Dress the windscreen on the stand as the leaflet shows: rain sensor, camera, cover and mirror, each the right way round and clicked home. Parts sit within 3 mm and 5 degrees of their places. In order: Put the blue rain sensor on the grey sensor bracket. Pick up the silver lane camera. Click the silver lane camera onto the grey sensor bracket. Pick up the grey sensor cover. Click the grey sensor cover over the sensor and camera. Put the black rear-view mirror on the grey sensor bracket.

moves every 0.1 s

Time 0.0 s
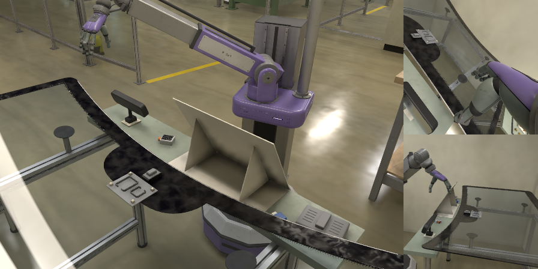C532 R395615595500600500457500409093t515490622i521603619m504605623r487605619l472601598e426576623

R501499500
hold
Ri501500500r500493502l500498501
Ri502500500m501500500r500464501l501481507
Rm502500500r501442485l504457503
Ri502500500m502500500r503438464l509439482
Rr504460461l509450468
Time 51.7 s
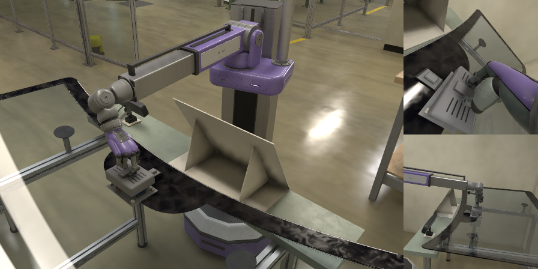C532 R443671470494600493573499432020t515527622i524562623m507562623r492529564l483531556e439620510

R501502502499501500500
R501506502499503500500
R501508502
R501507502500502500500
R500506502
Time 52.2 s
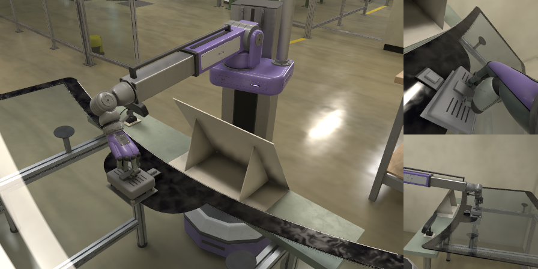C532 R443675471494600493571499429020t515527622i524562623m507562623r492529564l483531556e440622511

R500506501t504528489m498485494l500500501
R500506501
R501506501
R500505501
R500503501
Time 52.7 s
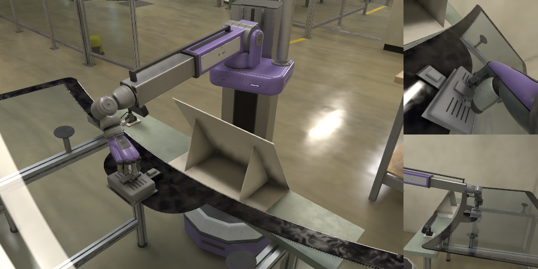C532 R443678471494600493571499429020t515527622i524562623m505562623r492529564l483531556e440626511

R500502501
hold
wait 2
R500501501
R500504501
R500507501
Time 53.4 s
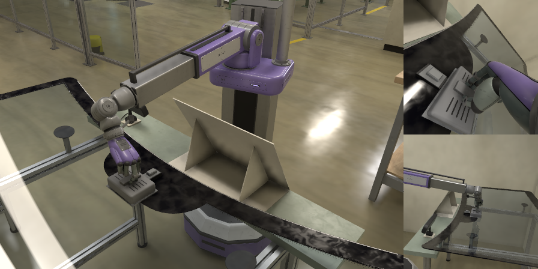C532 R443679471494600493571499429020t515527622i524562623m505562623r492529564l483531556e439627511

R500509501
R500511501
R500512501t504528488i497486496m500484492
hold
R500510500
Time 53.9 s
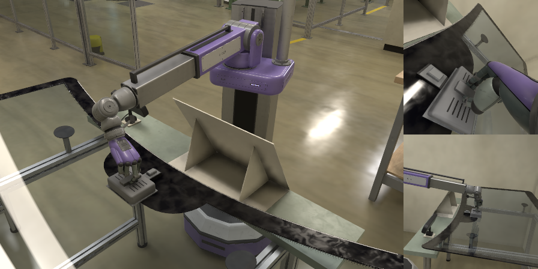C532 R443680471494600493571499429020t514527621i523562623m506562623r492529564l483531556e440627510

R499506500
R499502500
R499498501
R500495501
R500494501
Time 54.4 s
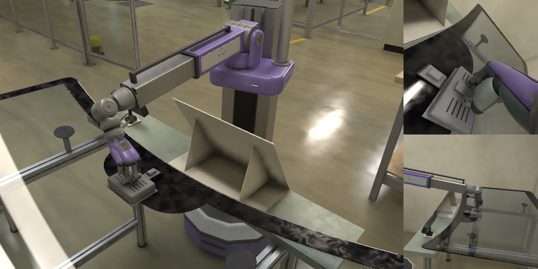C532 R443679471494600493571499429020t514526621i523562623m506562623r492529564l483531556e440627511

hold
hold
R500496501499500500500t501515495i499493498m500492497r500500499
Rt500499500i500499500m500499500r500500501l501500500
R500494501i500501500m500501500r499500500l499500500
R500490502r500500499l499500500
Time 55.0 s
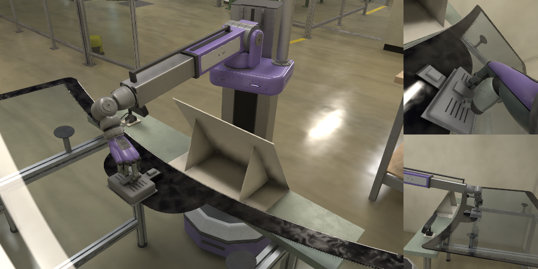C532 R443678470495600492571498429024t515524622i523563623m506563623r492529564l482531556e439626511

R501485502t500500499i500501500m500501500r500500499l500500501
R501482502t500499500i500503500m500503500r500500501
R501486502t500496500i500507500m500508500r500500503l501500505
Rt500494501i500510500m500510500r500501510l500500507
Rt500493501i501510500m500510500l500501510
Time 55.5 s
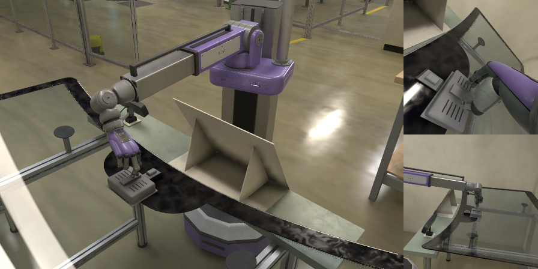C532 R443672471494600492571499429032t515522621i523569623m506570623r492529568l482531560e440621511

Rt500496501r500501505l500500505
Rt500499500r499502505l500501506
R500498502t500502500m500500499r499501503l500501502
R499496508501503500500t501498500i500503500m500503500l500501502
R497494516501506500500t500494500i500507500m500506500r500501502l500501502
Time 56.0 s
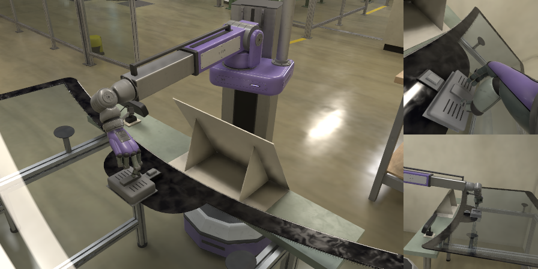C532 R443672473494600493569499428044t515518622i524577623m506577623r491531577l482532568e440621512

R495492526502509501500t500491500i500510500m500510500l500500503
R492492534502512501500t500489500i500511500m500511500
R490492544503516501500t500489500i500510499m500511500
R489492550504518501500
R487492556505520501500
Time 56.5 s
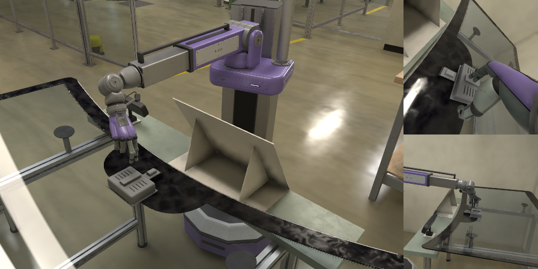C532 R438668492492600499549504413072t515504622i524591623m506592623r491532578l482532570e443617530

R487493557505521501500
R486493559506521501500
R486493558506521501500
R486493558506521500500
R486494558506521500500
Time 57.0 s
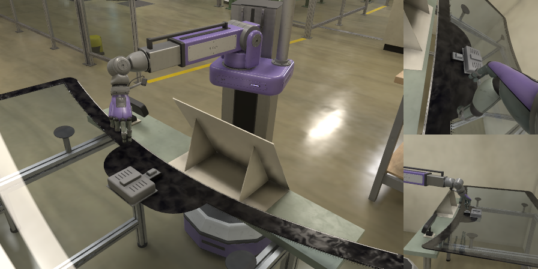C532 R432665521493599511515512402074t515503622i524591622m506592623r491532579l482532570e446613555

R486494559506521500500
R485494558506521500500
R485494559506521499500
R485495559506521498500
R485495559506521498500
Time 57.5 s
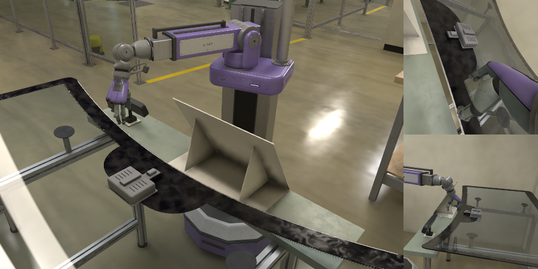C532 R425663550501598520480520404074t515503622i524591622m506592623r491532579l482532570e448609577

R484495559506522498500
R484495558505521497500
R484494558505521497500
R485494556505520497500
R486494552505519497500
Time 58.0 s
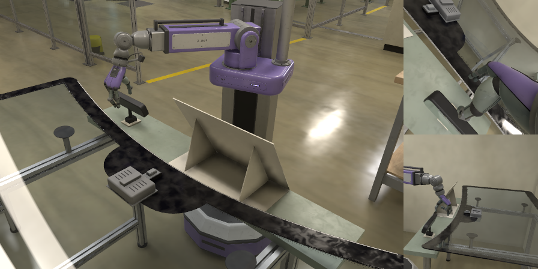C532 R418660578514596525449528419074t515503622i524591622m506592623r491532579l482532570e445606597

R488495546504517496500
R490496539503514497500
R492498529502511498500
R495500520502507498500
R497501511
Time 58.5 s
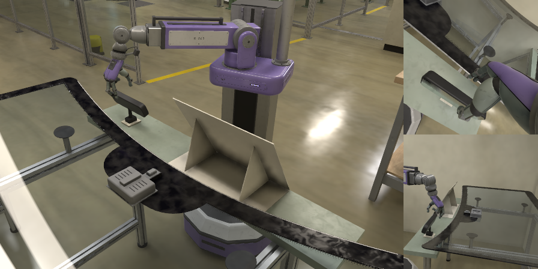C532 R414659593524594524436534431074t515503622i524591622m506592623r491532579l482532570e442605609

R499500504501501500500
hold
hold
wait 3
R500500499
hold
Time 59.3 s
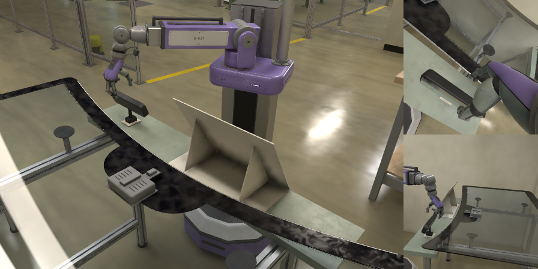C532 R414660594523594525435534431074t515503622i524591622m506592623r491532579l482532570e441605609

hold
hold
R502507502t500502500i500498500m500498500
R504514503t500505500i500495501m500495500
R505520505t500509500i500492501m500492500
R505521505t500511500i500490500m500490500
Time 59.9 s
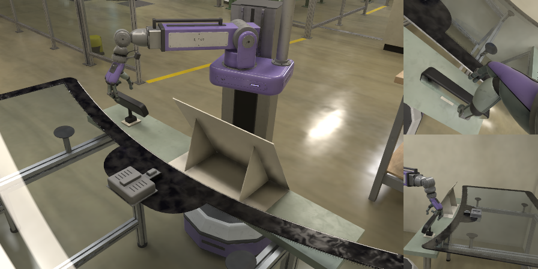C532 R415664595523594525436534431065t515507622i524587623m506588623r491532579l482532570e443609610

R505518505t500509500i500490500m500489500
R504514504t500506500i500492500m500488500
R503509503t500505500i500492500m500488500
R502506502t500505500i500491500m500489500
Rt500506500i500490500m500489500
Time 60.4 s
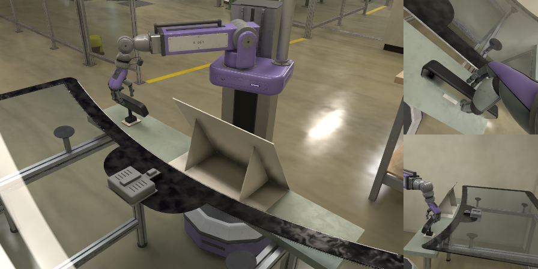C532 R416671596523594525436534431038t515519622i524573623m506570623r491532579l482532570e444614612

Rt500507500m500494500
R500500500t500508500i500492500m500494500
Rt500509499i500494499m500501499
Rt500501499i500497499m500498499
Rt501512496i499493499m499492497r500499497l501500499
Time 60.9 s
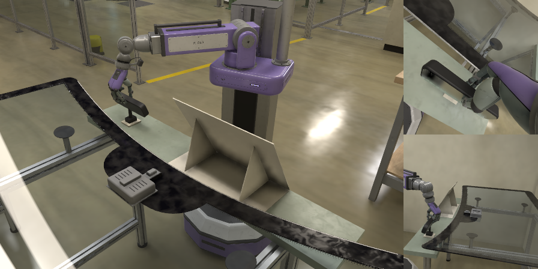C532 R416671596523594525436534431025t515525622i524565623m506566623r491532579l482532570e444614612

Rt502522492i498486497m499485495r500499496l502499496
Rt503530488i497483495m499483493
Rr500499496l502499496
R501495500t504531488i497484495m499484493r500499496l502499496
R501488500r500499496l501499496
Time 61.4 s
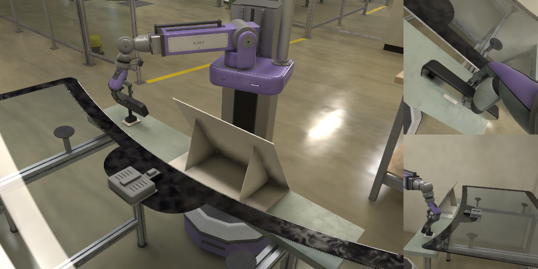C532 R416671596523594525435534431022t515526622i523563623m506563623r492530574l483531565e444614612

R501483498r500499496l501499496
R502483495500500499500r500499496l501500497
R505485488
R508487480t503531487r500499496l500500498
R512489470
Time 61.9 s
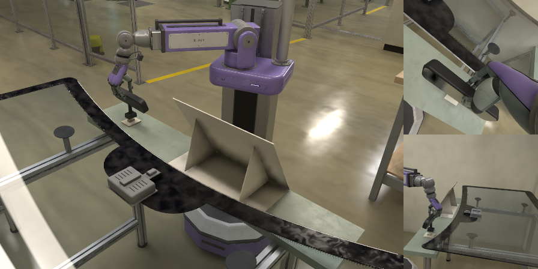C532 R418664592524594525436534432022t515525622i523563623m505562623r492529570l484530560e445608608

R515490461r500499496l500500498
R518489454500500500500r500500496
R520488450
R520487447i498483495r500500497l500501499
R520487446
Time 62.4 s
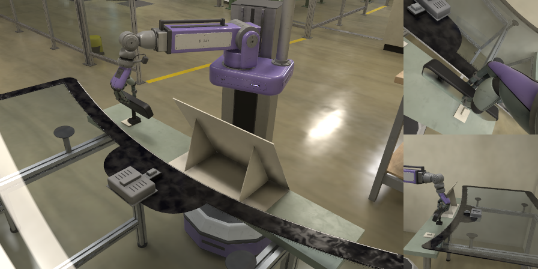C532 R427659570524594525436535432022t515526622i523563623m505563623r492528566l483530557e452604590

R519487444
R520488444t502530488r500501498
R519489445
R519489445
R518489445
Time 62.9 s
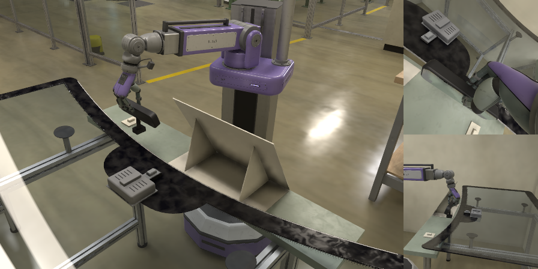C532 R435654545524594525436535432022t515526622i524563623m505563623r492529564l483531556e459600567

R518490444
R517492445
R517493445
R518493444
R518494444
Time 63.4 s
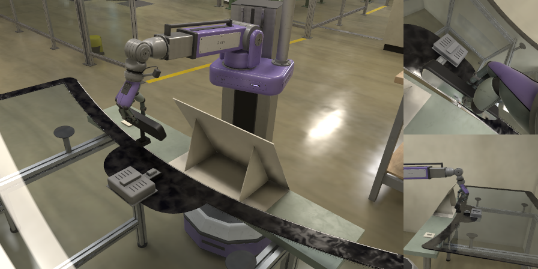C532 R445650515524594525436535432022t514526622i524563623m505563623r492529564l483531556e464597543

R517496446
R516497449
R515498454
R513499462500500500500
R510501471
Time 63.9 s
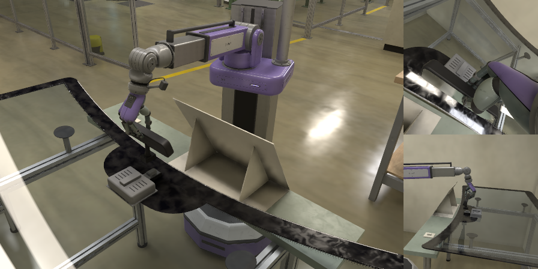C532 R452650490524594526436535432022t514526622i524563623m505563623r492529564l483531556e469596520

R507502479
R505501487
hold
hold
hold
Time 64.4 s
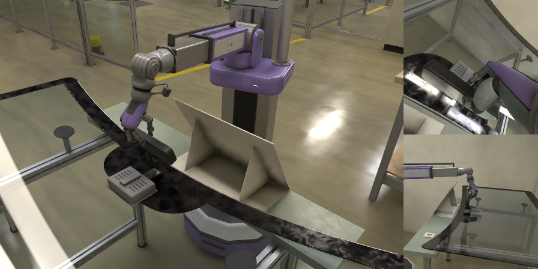C532 R455651484524594526436535432022t514526622i524563623m505563623r492529564l483531556e471597514

hold
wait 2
R500498502
R499498503
hold
hold
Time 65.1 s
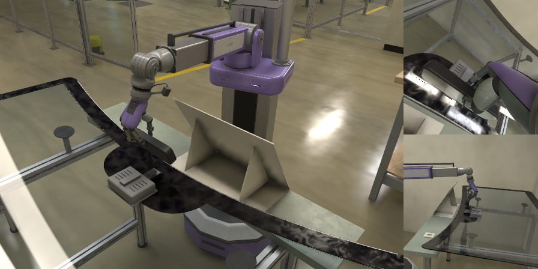C532 R454651484524594525436535432022t514526622i524563623m505563623r492529564l483531556e470597515

hold
R501502500
R501506500501499499500
R501507500
R501506501
R501506501
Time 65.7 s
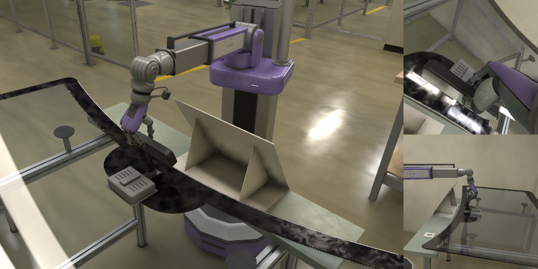C532 R455654484524593527437536432022t514526622i524563623m505563623r492529564l483531556e470599514

R500506501
R500506501
R500506501
R500505501
R500503501
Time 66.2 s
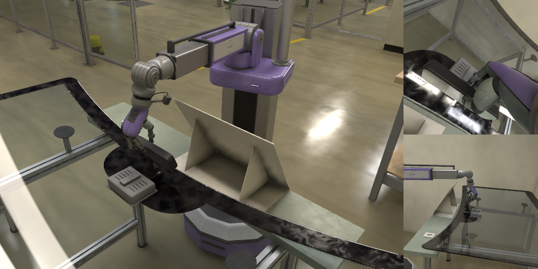C532 R455657484524593526437536432022t514526622i524563623m505563623r492529564l483531556e470602514

hold
hold
hold
R500502501
R500505501
R500509501
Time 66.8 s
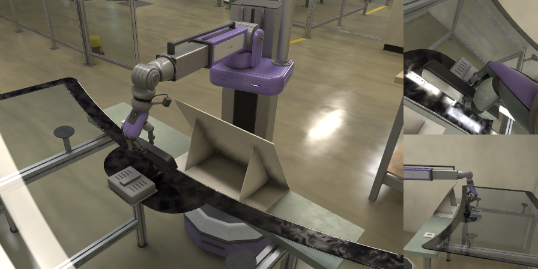C532 R455659484524593526436536432022t514525622i524562623m505562623r492529564l483531556e470604514

R500511501
R500512501
R500513502
hold
R501510502
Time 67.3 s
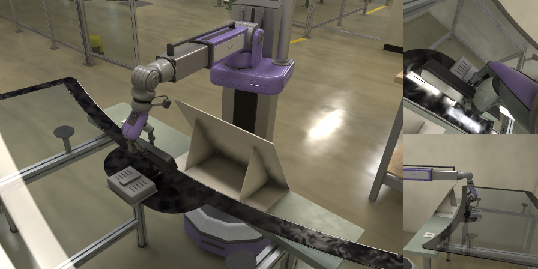C532 R455660484524593526436536432022t514523622i523560622m505560621r492529564l483531556e470605513

R501503502
R501497502
R501494502
R501492502
R501492502
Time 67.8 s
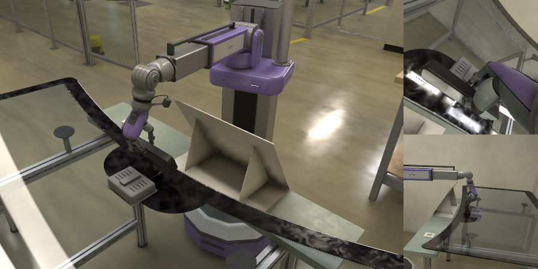C532 R455659484524593527436536432022t514525622i524562623m505562623r492529564l483531556e470604514

Rt504530488i497483495m500484492
R500493501
Ri497481494m500482491
hold
R500495501t502515496i499490498m500490496
R500496501t499500500i500499500m499500500r500500501
R500495500t500499500i499500500m499500500r500500499
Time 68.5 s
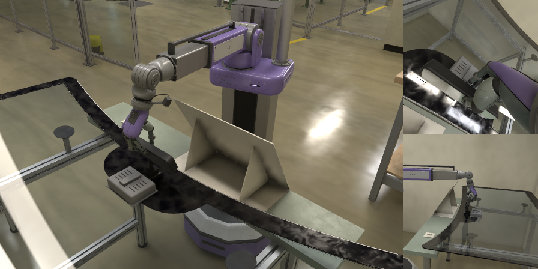C532 R455659484524593526436536431024t515525622i524564623m506564623r492529564l483531556e471603515

R499492499i499500500m499500500r500500499
R498490498t500499500i499500500m500500499r500500499
R497487498t500499500m500500499
R496482498t500495500i500505500m500504499r500500501
R496477497t500494499i501509499m500509499r500500505l500500502
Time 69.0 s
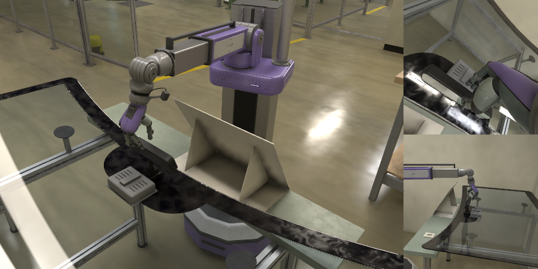C532 R454652483524593526437536432031t514522622i523567623m505567623r492529565l483531556e469599513

R499473500t501493500i501511500m501511500r499501510l499500507
R504469505t501494500i501510499m501510500l499501511
R510466512t501497500r499502508l500501510
R514466516t500499500i500503500l500501508
R515469517l500501504
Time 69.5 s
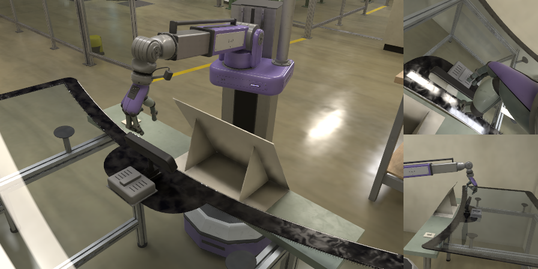C532 R457637486524593526436535432048t515516622i524579623m506579623r491531577l482532569e472586516

R513473515r500500501
R511479513
R508484510l500500501
R506489507
R502494504
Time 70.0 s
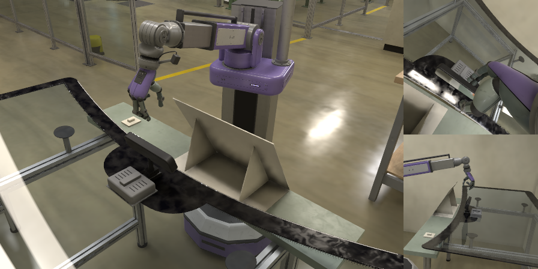C532 R462629491524593526436536432048t515516622i524579623m506579623r491531578l482532570e476578521

hold
hold
hold
hold
hold
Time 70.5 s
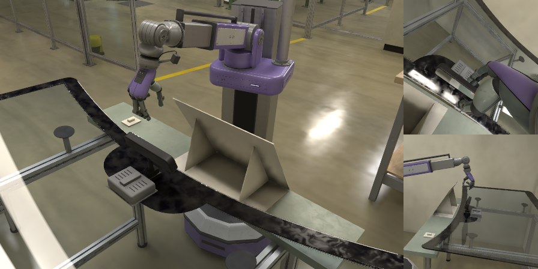C532 R462629491524593526437536432048t515516622i524579623m506579623r491531578l482532570e476578521

hold
hold
hold
hold
hold
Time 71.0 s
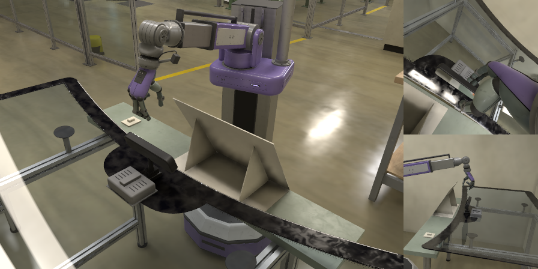C532 R462629491524593527437536432048t515516622i524579623m506579623r491531578l482532570e476578521

done
